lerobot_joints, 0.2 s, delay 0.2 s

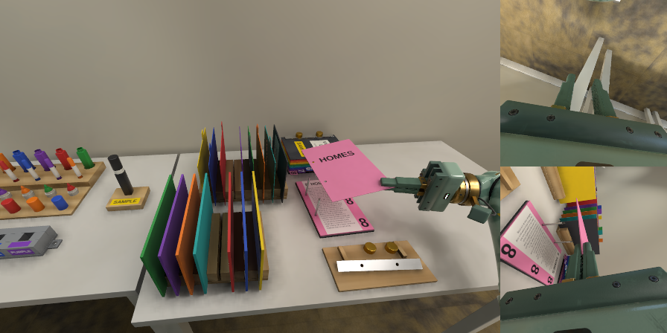R joints 19 37 32 87 148 -116 58, 473 -407 999, 47 87 -15, -1 18 98, 2. L joints -16 6 -13 119 38 -95 39, 293 149 662, 19 -22 -96, 8 97 -21, 28. Torso joints 288. Base. Head -12 37. Camera 171 -19 1337, 78 -17 -60, -21 -98 0
{"right_j1.pos": 19.3, "right_j2.pos": 36.6, "right_j3.pos": 32.0, "right_j4.pos": 87.4, "right_j5.pos": 148.2, "right_j6.pos": -116.3, "right_j7.pos": 57.7, "right_grip.pos": 1, "left_j1.pos": -15.6, "left_j2.pos": 6.1, "left_j3.pos": -13.3, "left_j4.pos": 119.0, "left_j5.pos": 38.1, "left_j6.pos": -94.7, "left_j7.pos": 39.0, "left_grip.pos": 26, "t1.pos": 288.1, "forward.pos": 0.0, "left.pos": 0.0, "turn_left.pos": 0.0, "pan.pos": -12.3, "tilt.pos": 37.2}

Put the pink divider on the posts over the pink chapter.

{"right_j1.pos": 16.7, "right_j2.pos": 36.0, "right_j3.pos": 33.5, "right_j4.pos": 82.2, "right_j5.pos": 150.5, "right_j6.pos": -118.8, "right_j7.pos": 54.4, "right_grip.pos": 0, "left_j1.pos": -15.6, "left_j2.pos": 6.1, "left_j3.pos": -13.3, "left_j4.pos": 119.0, "left_j5.pos": 38.1, "left_j6.pos": -94.8, "left_j7.pos": 39.0, "left_grip.pos": 26, "t1.pos": 288.1, "forward.pos": 0.1, "left.pos": 0.1, "turn_left.pos": 0.0, "pan.pos": -12.3, "tilt.pos": 37.2}
